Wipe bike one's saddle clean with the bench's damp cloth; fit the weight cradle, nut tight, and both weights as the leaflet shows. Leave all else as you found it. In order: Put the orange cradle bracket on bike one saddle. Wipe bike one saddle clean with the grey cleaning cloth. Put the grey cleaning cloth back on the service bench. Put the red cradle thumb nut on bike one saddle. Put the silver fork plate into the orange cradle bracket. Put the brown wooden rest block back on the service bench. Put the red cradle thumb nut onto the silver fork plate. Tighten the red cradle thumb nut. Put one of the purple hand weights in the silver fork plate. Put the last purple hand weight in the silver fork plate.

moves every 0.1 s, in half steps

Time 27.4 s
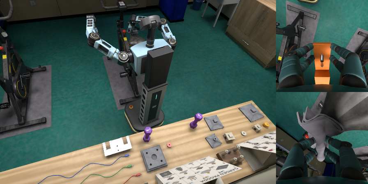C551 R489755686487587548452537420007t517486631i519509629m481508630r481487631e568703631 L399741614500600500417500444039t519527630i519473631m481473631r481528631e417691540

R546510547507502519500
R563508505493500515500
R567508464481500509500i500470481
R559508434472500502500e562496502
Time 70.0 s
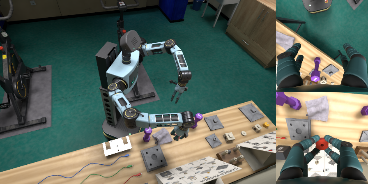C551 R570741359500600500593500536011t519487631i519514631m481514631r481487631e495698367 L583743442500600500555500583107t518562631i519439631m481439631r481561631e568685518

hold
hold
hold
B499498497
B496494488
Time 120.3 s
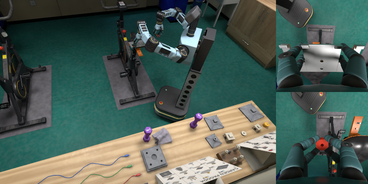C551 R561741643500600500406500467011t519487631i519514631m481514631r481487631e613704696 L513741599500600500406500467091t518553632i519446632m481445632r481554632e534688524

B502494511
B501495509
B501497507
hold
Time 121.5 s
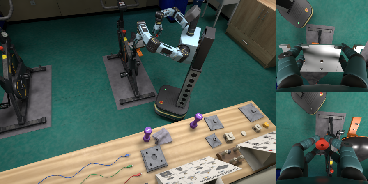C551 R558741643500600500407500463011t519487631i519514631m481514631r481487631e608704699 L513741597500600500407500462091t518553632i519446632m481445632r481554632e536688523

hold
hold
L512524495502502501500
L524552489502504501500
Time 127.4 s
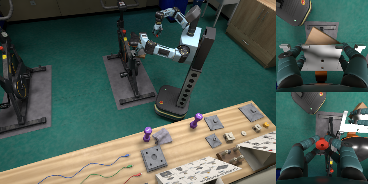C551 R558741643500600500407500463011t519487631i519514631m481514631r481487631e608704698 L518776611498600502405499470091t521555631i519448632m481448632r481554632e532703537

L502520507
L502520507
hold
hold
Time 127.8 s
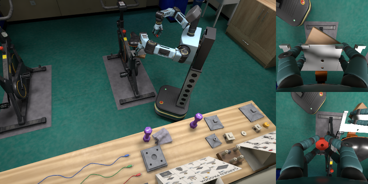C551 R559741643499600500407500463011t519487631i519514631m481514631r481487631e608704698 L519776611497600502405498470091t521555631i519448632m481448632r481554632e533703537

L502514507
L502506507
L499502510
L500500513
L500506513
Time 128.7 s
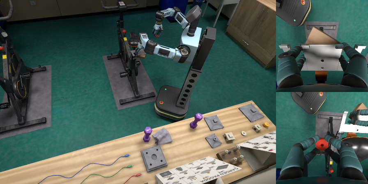C551 R559740642499600500407500463011t519487631i519514631m481514631r481487631e608704698 L518776611497600502405498470091t521555631i519448632m481448632r481554632e533703538

L501520511
hold
hold
hold
L500512513
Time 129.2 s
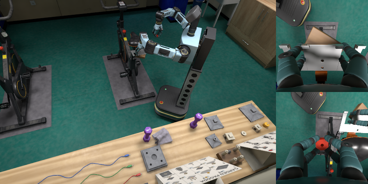C551 R559741642499600500407500463011t519487631i519514631m481514631r481487631e608704698 L519776611497600502405498470091t521555631i519448632m481448632r481554632e533703538

L501506511
L502502509
L505500506
L507506506
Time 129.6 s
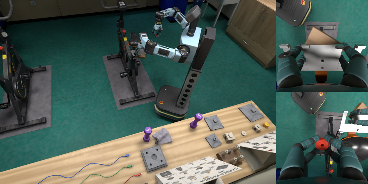C551 R558741643500600500407500463011t519487631i519514631m481514631r481487631e608704698 L518776611498600502405499470091t521555631i519448632m481448632r481554632e533703537

L507512506
L506518508
L506520508
L504520507
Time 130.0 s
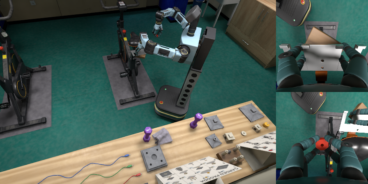C551 R559741643499600500407500463011t519487631i519514631m481514631r481487631e608704698 L519776611497600502405498469091t521555630i519448632m481448632r481555632e532703537

hold
hold
L504512507
L502506507
L500502508
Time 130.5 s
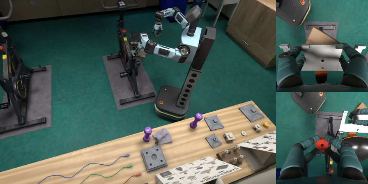C551 R559741643500600500407500463011t519487631i519514631m481514631r481487631e608704698 L519776611497600502405498470091t521555631i519448632m481448632r481555632e533703537

L497500511
L497506511
L497512511
L498516512
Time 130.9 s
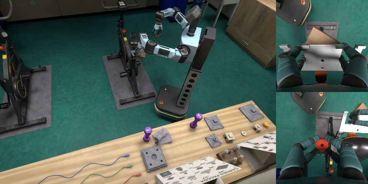C551 R559740642499600500407500463011t519487631i519514631m481514631r481487631e608704698 L518776611498600502405499470091t521555631i519448632m481448632r481555632e533703537

L498520512
hold
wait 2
L497514510
L499508510
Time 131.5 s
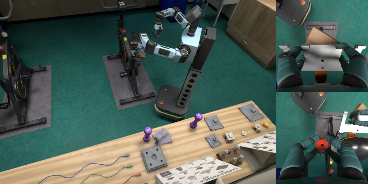C551 R559741642499600500407500463011t519487631i519514631m481514631r481487631e608704698 L518776611497600502405498470091t521555631i519448632m481448632r481555632e533703538

L501504511
L505502512
L505506512
L505512512
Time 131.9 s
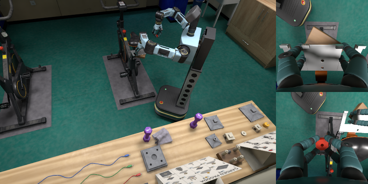C551 R558741643500600500407500463011t519487631i519514631m481514631r481487631e608704698 L518776611498600502405499470091t521555631i519448632m481448632r481555632e533703537

L505516512
L504520514
hold
L503520511
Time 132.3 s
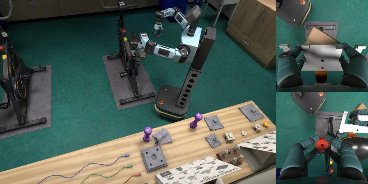C551 R559741642499600500407500463011t519487631i519514631m481514631r481487631e608704698 L519776611497600502405498469091t521556630i519448632m481448632r481555632e533703538

hold
hold
L503512511
L503506511
L500502508
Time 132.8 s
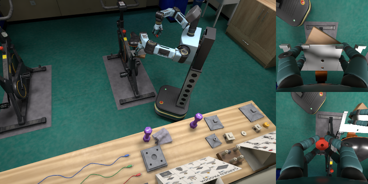C551 R559741643500600500407500463011t519487631i519514631m481514631r481487631e608704698 L519776611497600502405498470091t521556630i519448632m481448632r481555632e533703538

L499500504
L499506504
L501512504
L500518506
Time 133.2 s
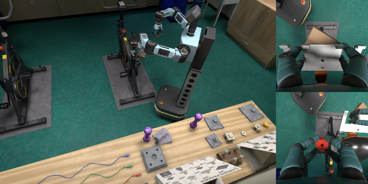C551 R559741643500600500407500463011t519487631i519514631m481514631r481487631e608704698 L518776611498600502405499470091t520555631i519448632m481448632r481555632e532703537

L500520506
L500520506
L500520506
hold
hold
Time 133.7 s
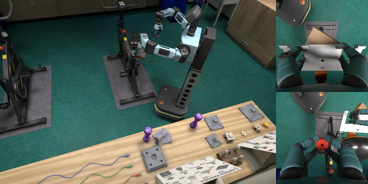C551 R559741643499600500407500463011t519487631i519514631m481514631r481487631e608704698 L518776611497600502405498470091t520555631i519448632m481448632r481555632e532703537

R473502515500518500500
R446502526500538500500
R414502541500560500500
R395502550500576500500
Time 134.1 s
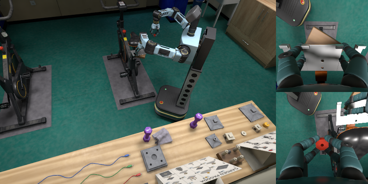C551 R550741646500600500401500483011t519487631i519514631m481514631r481487631e606704697 L518776611497600502405498470091t520555631i519448632m481448632r481555632e532703537

R381502556500584500500
R376502559499588502500
R376502559499590502500
R377502555501588502500
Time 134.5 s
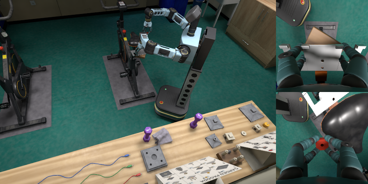C551 R531741655501600499405501531011t519487631i519514631m481514631r481487631e597704691 L518776611497600502405498470091t520555631i519448632m481448632r481555632e532703537

R384510538501576502500
R392520518501560502500
R409532491501538502500
R423540472
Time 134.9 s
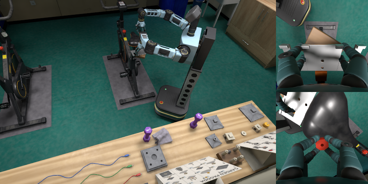C551 R515744657501600499420502559011t519487631i519514631m481514631r481487631e587703680 L518776611497600502405498470091t520555631i519448632m481448632r481555632e532703537

R436544462
R448544464
R466540475
R481536488
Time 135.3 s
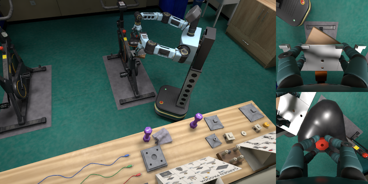C551 R507750651501600500421501561011t519487631i519514631m481514631r481487631e580706670 L518776611497600502405498470091t520555631i519448632m481448632r481555632e532703537

R492530498
R497522503
R499514504
hold
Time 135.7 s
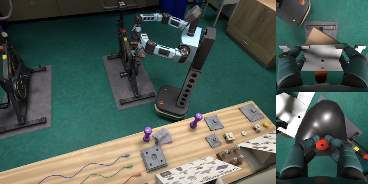C551 R506753651500600500420500561011t519487631i519514631m481514631r481487631e579707670 L518776611497600502405498470091t520555631i519448632m481448632r481555632e532703537

hold
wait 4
R496504505
R496504507
hold
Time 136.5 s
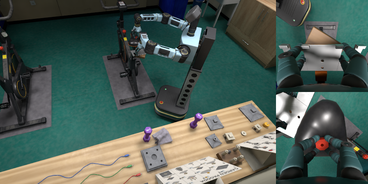C551 R506754651500600500420500561011t519487631i519514631m481514631r481487631e579708670 L518776611497600502405498470091t520555631i519448632m481448632r481555632e532703537

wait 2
R499506504
R499508504
hold
R499508504t500502499m500497499
Ri500498499
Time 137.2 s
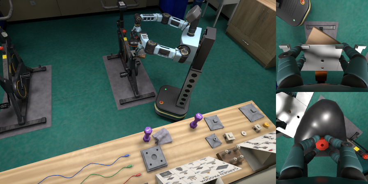C551 R506754651500600500420500561010t519487630i519514631m481514631r481487631e579708670 L518776611497600502405498470091t520555630i519448632m481448632r481555632e532703537

Rm500496499
Rt499503499i500496498m500495498r500503499
R499508504t499504499i500494498m500493498r500505499
Rt499505498i500492497m500492496r500507498e502488501
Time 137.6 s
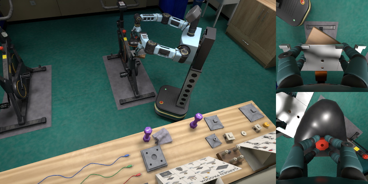C551 R506754651500600500420500561010t519488630i519514631m481514631r481487631e579708670 L518776611497600502405498470091t520555631i519448632m481448632r481555632e532703537

Rm500491496e502470499
Re504454495
Re507448492
Rt499505498i500491497m500490497r500508498e506448487
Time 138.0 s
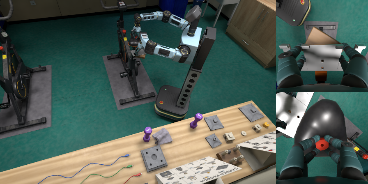C551 R506754651500600500420500560009t519488630i519513631m481513630r481487630e580702669 L518776611497600502405498470091t520555630i519448632m481448632r481555632e532703537

Rt499506498i500490497m500489496e505450483
Rt500505498i500492497m500491497r500507498e503450476
Rt500502499i500497499m500497499r500502499
R499506504t500499500i500501500m500501500r500499500
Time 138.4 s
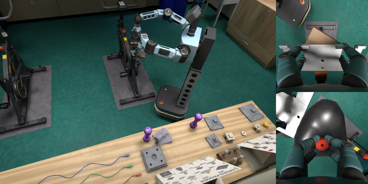C551 R506754651500600500420500561009t519488630i519513631m481514630r481488630e580694666 L518776611497600502405498470091t520555631i519448632m481448632r481555632e532703537

R498504506t500497500i500503500m500503500r500497500
Rt500495500i500505500m500505500r500494500
R499502504t499483501i500517500m500517500r500482501
R499498502t499476501i500528499m500528500r500470500
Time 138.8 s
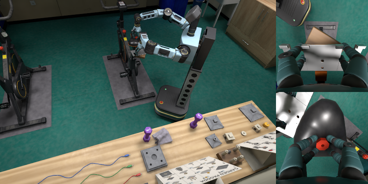C551 R506754652500600500420500561029t519477631i519523631m481523631r481481630e581693665 L518776611497600502405498470091t520555631i519448632m481448632r481555632e532703537

R499478502t499481501i500523499m500520500r500467499
R504456501i500512500m500511500r500471498
R527440500500498500500i500502500m500502500r500491499
R559438497500496500500r500504501
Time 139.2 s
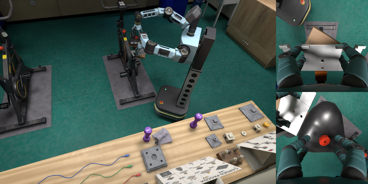C551 R508747651500600500420500560061t518463631i519539631m481539631r481453629e582691666 L518776611497600502405498470091t520555631i519448632m481448632r481555632e532703537

R598456494502492501500r500509502
R626478490500488500500
R641494488500486500500
R648504486501484498500r500502500e603464575
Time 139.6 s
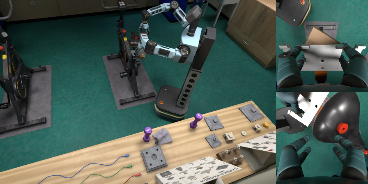C551 R527743649498600501417498555060t518463631i519539631m481538631r481461631e595681678 L518776611497600502405498470091t520555630i519448632m481448632r481555632e532703537

R649510482501484498500e598472563
R648518474501484496500e591480552
R636534458499484496500e568490539
R620552442499484496500e541496523
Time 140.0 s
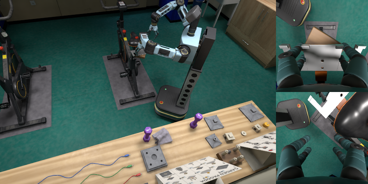C551 R550746644498600502412497547060t518463631i519539631m481538631r481462631e610677688 L518776611497600502405498470091t520555630i519448632m481448632r481555632e532703537

R598572425499484496500
R579584411499484496500
R565592403499486498500
R558596398499486498500
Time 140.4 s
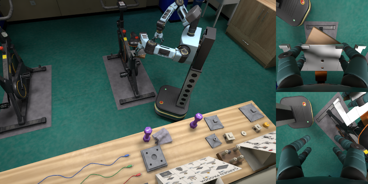C551 R562757632499600503409497541060t518463631i519539631m481538631r481462631e608677686 L518776611497600502405498470091t520555630i519448632m481448632r481555632e532703537

R554598397496486499500e421502436
R554596397496486499500
R550588396492488498500
R549578394487490494500
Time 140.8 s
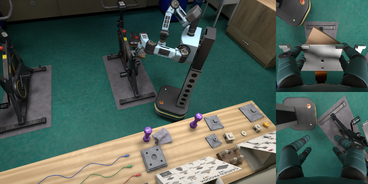C551 R571774613499600502406499533060t518463631i519539631m481538631r481462631e595677675 L518776611497600502405498470091t520555631i519448632m481448632r481555632e532703537

R541562393474496488500
R534548395463502485500
R527536395454508480500
R525530397452510479500e465568498
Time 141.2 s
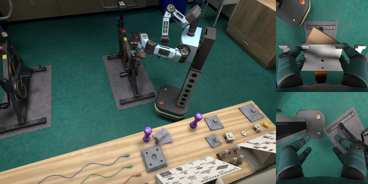C551 R577781598506599488406510533060t518463631i519539631m481538631r481462631e585685668 L518776611497600502405498470091t520555631i519448632m481448632r481555632e532703537

R524526394451512477500e467572498
R524524394451512477500
R522522394450512479500
R519520395450512479500
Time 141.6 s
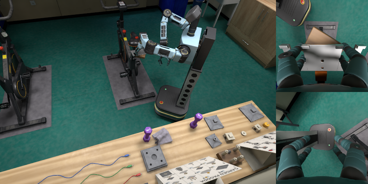C551 R581785578518590460412533533060t518463631i519539631m481538631r481462631e580697667 L518776611497600502405498470091t520555631i519448632m481448632r481555632e532703537

R515512400452516479500
R508502404452520479500
R504494409454522480500
R502490411453524482500
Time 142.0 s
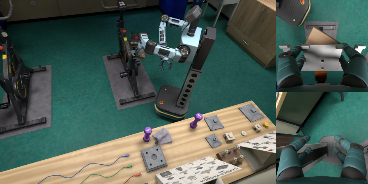C551 R583785563522577440419549532060t518463631i519539631m481538631r481462631e577711666 L518776611497600502405498470091t520555631i519448632m481448632r481555632e532703537

R502488411453524482500
R500488410455524482500
R499488412456524480500
R497486413456526480500
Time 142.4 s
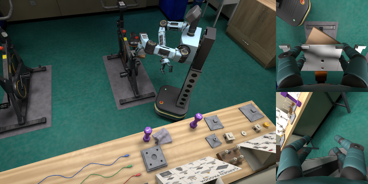C551 R584783546520555419430566527060t518463631i519539631m481538631r481462631e576723663 L518776611497600502405498470091t520555631i519448632m481448632r481555632e532703537

R492484422456528480500
R485484433458530481500
R480482442459532483500
R475480444461534484500
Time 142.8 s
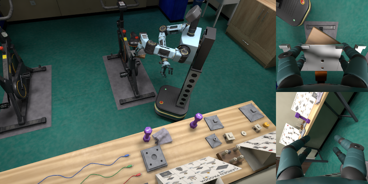C551 R582780534511534407441578521060t518463631i519539631m481538631r481462631e578737659 L518776611497600502405498470091t520555630i519448632m481448632r481555632e532703537

R474480446461536484500e514558469
R473480446462536482500e521568467
R471482451462536482500
R467482459463536483500
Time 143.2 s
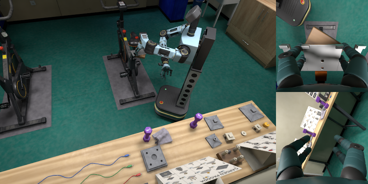C551 R577776525495514401453587514060t518463631i519539631m481538631r481462631e581747655 L518776611497600502405498470091t520555631i519448632m481448632r481555632e532703537

R457482477465538483500
R443484493471542485500
R429486512476546484500
R422488522477546485500
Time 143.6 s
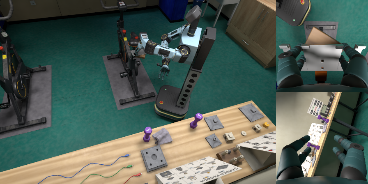C551 R568773523474500403463592510060t518463631i519539631m481538631r481462631e587757652 L518776611497600502405498470091t520555630i519448632m481448632r481555632e532703537

R418488530477548485500
R417488531477548485500
R419488534477548485500
R420492536477548485500
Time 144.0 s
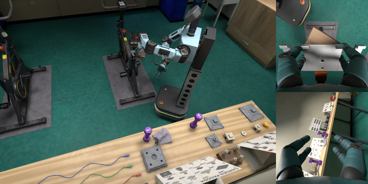C551 R556771527453493412472596507060t518463631i519539631m481538631r481462631e591762651 L518776611497600502405498470091t520555630i519448632m481448632r481555632e532703537

R424496544479548485500
R431502554483550488500
R435508564485552489500
R439514569486552490500
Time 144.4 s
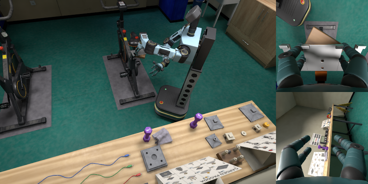C551 R543770536429489431481598503060t518463631i519539631m481538631r481462631e596766649 L518776611497600502405498470091t520555630i519448632m481448632r481555632e532703537

R440516574488552490500
R444516575488552490500
R443516577488552490500e524518482
R446516576488552490500
